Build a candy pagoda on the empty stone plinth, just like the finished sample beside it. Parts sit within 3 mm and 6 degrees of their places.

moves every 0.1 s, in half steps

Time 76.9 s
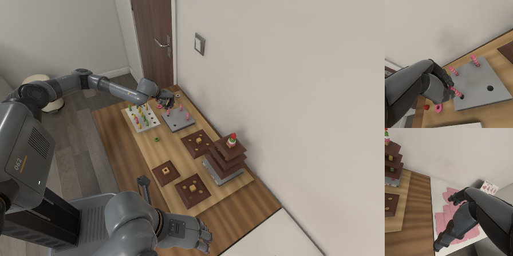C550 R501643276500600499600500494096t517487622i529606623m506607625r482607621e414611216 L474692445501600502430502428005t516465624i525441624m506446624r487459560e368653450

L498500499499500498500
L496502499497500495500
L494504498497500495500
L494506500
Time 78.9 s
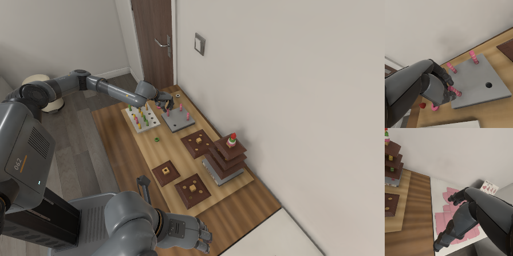C550 R501643276500600499600500494096t517487622i529606623m506607625r482607621e414611216 L473696445503600500430502428015t517470624i525436625m506440624r487459560e365655450

Li501493500r500501505
Lm500493500r500500505
Li500499500
Lr500500502
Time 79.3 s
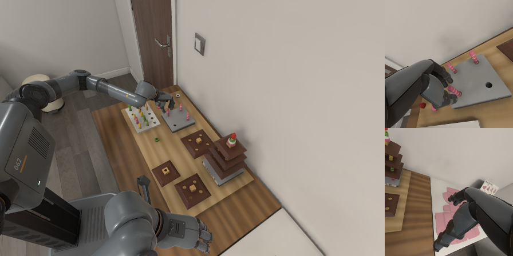C550 R501643276500600499600500494096t517487622i529606623m506607625r482607621e414611216 L473696445503600500430502428029t517476624i526430625m506431624r487459566e366655450

L500498500
L502490499
L501478498500502500500
L493468496500512500500
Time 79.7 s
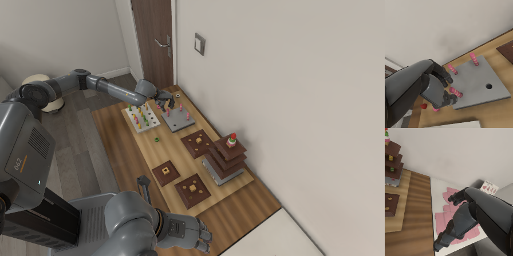C550 R501643276500600499600500494096t517487622i529606623m506607625r482607621e414611216 L473694444503600500430502429029t517476624i526430625m506431624r487460566e366654451

L485462494500522500500
L469466492500528500500e456460519
L454474486500532500500
L447482482502536501500
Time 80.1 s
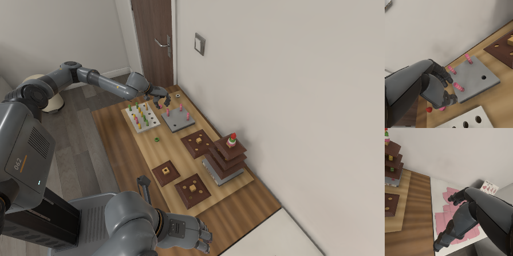C550 R501643276500600499600500494096t517487622i529606623m506607625r482607621e414611216 L466686442504600500415503447029t517476624i526430625m506431624r487460566e357646454

L445492480502536501500
L445498480499534502500
L449502481499532502500
L457502483499528502500
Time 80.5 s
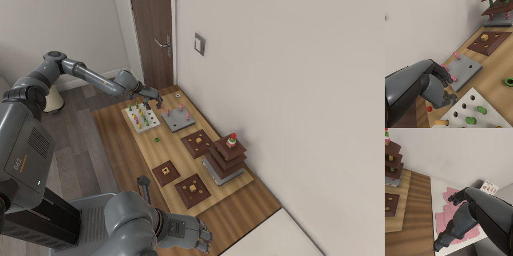C550 R501643276500600499600500494096t517487622i529606623m506607625r482607621e414611216 L454686438503600500405502470029t517476624i526430625m506431624r487460566e343635456

L462504486500524500500
L460506487500526500500
L453508482501530502500e459444489
L448508478501532502500e454486488
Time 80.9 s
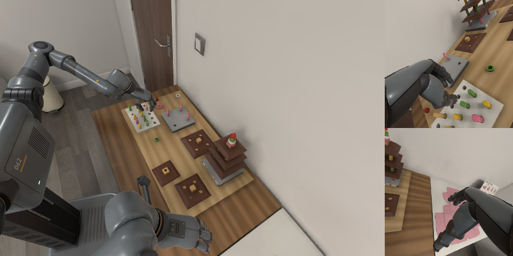C550 R501643276500600499600500494096t517487622i529606623m506607625r482607621e414611216 L445687434502600500400502490029t517476624i526430625m506431624r487460566e334623455

L443510479499534502500e443524487
L442512483499534502500
L446512486501532502500
L459514489502526501500
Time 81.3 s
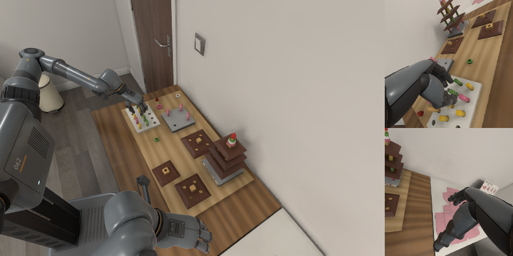C550 R500643276500600499600500494096t517487622i529606623m506607625r482607621e414611216 L433689430502600500401502515029t517476624i526430625m506431624r487460566e322630451

L473514491502518501500
L486514496499510502500
L498514499499506502500
hold
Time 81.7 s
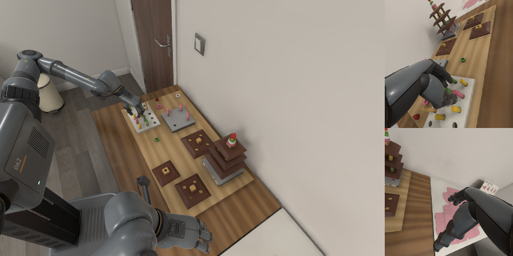C550 R501643276500600499600500494096t517487622i529606623m506607625r482607621e414611216 L431692429501600500403501522029t517476624i526430625m506431624r487460566e319632450

L500502500
hold
hold
hold
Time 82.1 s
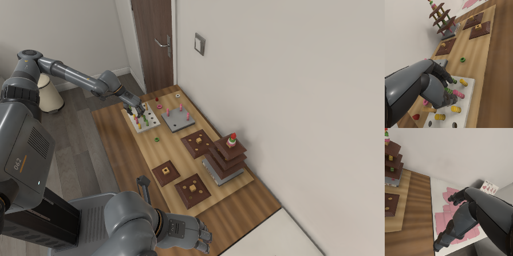C550 R501643276500600499600500494096t517487622i529606623m506607625r482607621e414611216 L431692429501600500403501522029t517476624i526430625m506431624r487460566e319632450

Le499524498
L499500502e493548494
Le494564490
Le493566488
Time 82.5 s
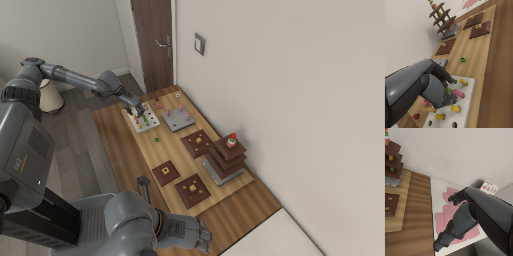C550 R501643276500600499600500494096t517487622i529606623m506607625r482607621e414611216 L431692429501600500403501522029t517476624i526430625m506431624r487460566e318640449

Le499550489
hold
L501500498
hold
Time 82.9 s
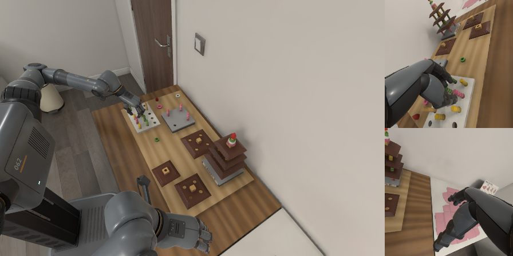C550 R501643276500600499600500494096t517487622i529606623m506607625r482607621e414611216 L431692429501600500403501522029t517476624i526430625m506431624r487460566e318647448

L500500500
hold
L500506500t500494500i499505500m500505500
L498516501500498500500
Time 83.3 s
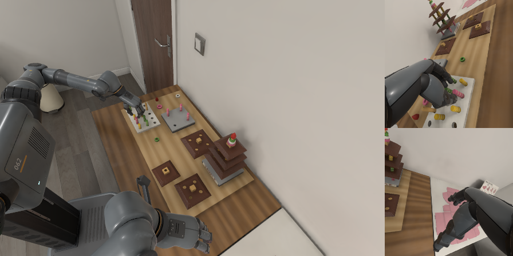C550 R501643276500600499600500494096t517487622i529606623m506607625r482607621e414611216 L431693429501600500402501522024t517474624i525433625m506433624r487460566e318647448

L498522501t500494500i499506500m500505500
L498526501t500495500i499506500m500505500
L499524502t500495500i499506500m500505500
L500516500t500495500i499506500m500505500
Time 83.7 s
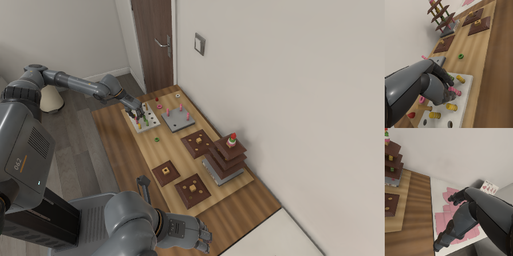C550 R501643276500600499600500494096t517487622i529606623m506607625r482607621e414611216 L430698430501600500402501521011t517467624i525440625m506439624r487460566e317648447

L500508500t500495500i499506500m500505500
Lt500494500i499506500m500505500
Lt500498499i500502499m500501500
Lt501493497i500503498m500501498r500500499
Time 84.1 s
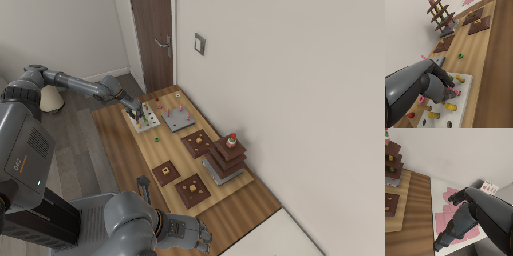C550 R501643276500600499600500494096t517487622i529606623m506607625r482607621e414611216 L430699429501600500402501521006t517466625i524443626m506442625r487460566e317648447

L500496500r500500497
L500484500t501492498i500504499m500503499
L500468500t500494499i500505499r500500497
L501450498500496500500r500500497
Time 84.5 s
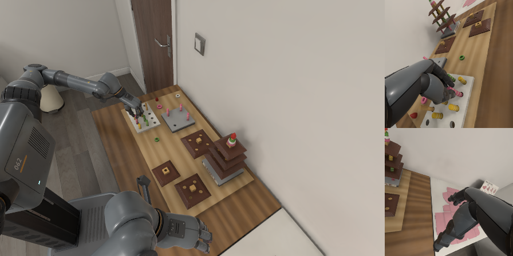C550 R501643276500600499600500494096t517487622i529606623m506607625r482607621e414611216 L430694429501600500402501521005t517465624i524443625m506442625r487460563e317647447

L507434498500494500500
L519420499500492500500
L532424498500492500500t501493498r500499498
L540450496500492500500
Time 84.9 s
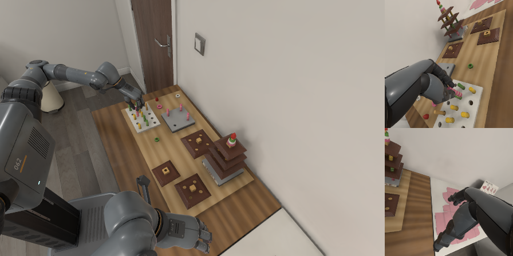C550 R501643276500600499600500494096t517487622i529606623m506607625r482607621e414611216 L435679429501600500401501515005t516465624i524444625m506443625r487459560e322644450

L542476497
L537492499500496500500
L542502497500496500500
L561508495499494498500
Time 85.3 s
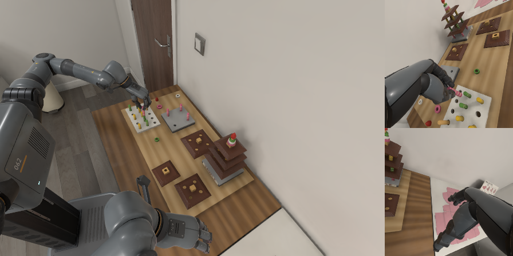C550 R501643276500600499600500494096t517487622i529606623m506607625r482607621e414611216 L443677428501600500401501512005t516464624i524444625m506442625r487459560e331637454

L581512498499490498500e581504513
L596518496500490500500e598558505
L600524491500492500500e605576494
R500500500 L587524490501492498500
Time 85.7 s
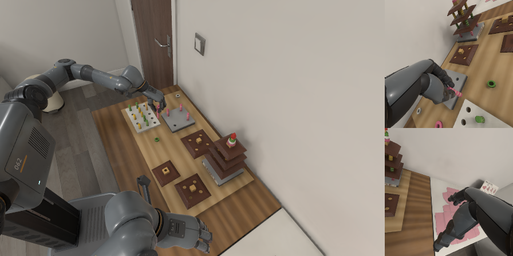C550 R501644276500600499600500494096t517487622i529606623m506607625r482607621e414611216 L465682428500600500400500505005t516464624i524444625m506442625r487459560e351644455

L581524492501492498500
L583528491501492498500
L581532490501492498500
L566534492501492498500
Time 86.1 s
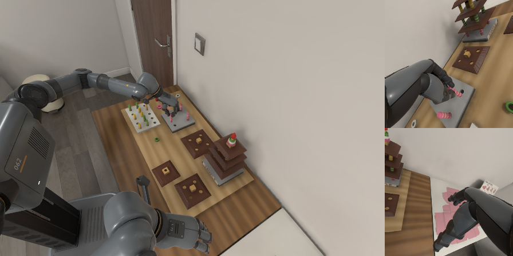C550 R501643276500600499600500494096t517487622i529606623m506607625r482607621e413611216 L482688426501600500400501499005t516464624i524444625m506442625r487459560e369653450

L540528496
L517520498501498498500
R498498501 L502512501
hold
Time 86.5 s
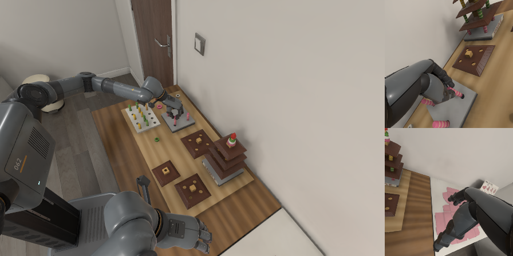C550 R500643276500600499600500494096t517487622i529606623m506607625r482607621e414611216 L485692426501600500400501497005t516464624i524444625m506442625r487459560e374656448

hold
hold
hold
hold
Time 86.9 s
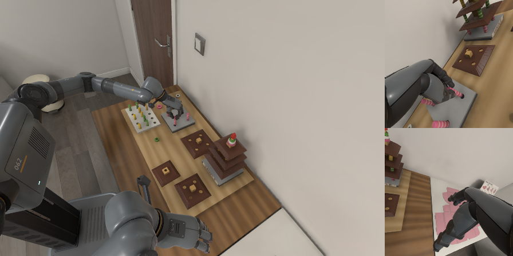C550 R501643276500600499600500494096t517487622i529606623m506607625r482607621e414611216 L485692426501600500400501497005t516464624i524444625m506442625r487459560e373656448

L501500496
Lt502494499
R501500498
hold
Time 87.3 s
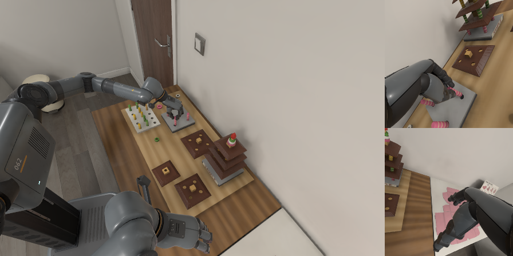C550 R501643276500600499600500494096t517487622i529606623m506607625r482607621e414611216 L485692425501600500400501497005t517465624i524444625m506443624r487459560e374656448

hold
L496500499504500501500
L495502497508500502500
L497504497
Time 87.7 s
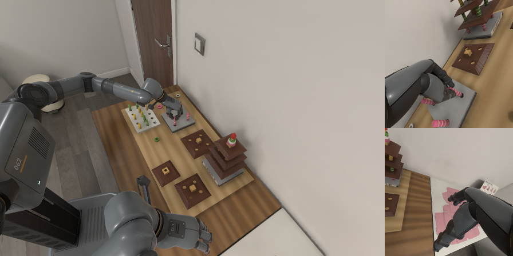C550 R501643276500600499600500494096t517487622i529606623m506607625r482607621e414611216 L485692425500600504400501497005t517465624i524444625m506443624r487459560e374656448

L499506498504500501500
L498508499
L500510500
R499500502 L499514502
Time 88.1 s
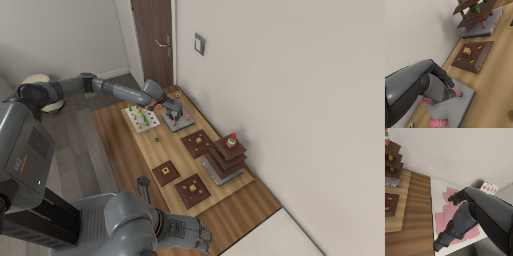C550 R501643276500600499600500494096t517487622i529606623m506607625r482607621e413611216 L485694425500600505400500497005t517465624i524444625m506443624r487459560e374657447

L499514502
L498510499
hold
L500500500
